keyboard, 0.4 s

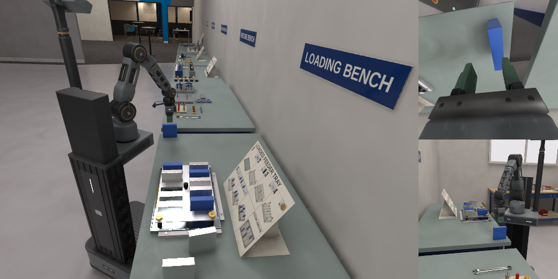R -243 628 1445, 0 100 -1, -15 1 99, 50. Base. Camera 779, 2 47 88, 100 -4 0

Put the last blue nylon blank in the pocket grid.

> a7 f14 w16
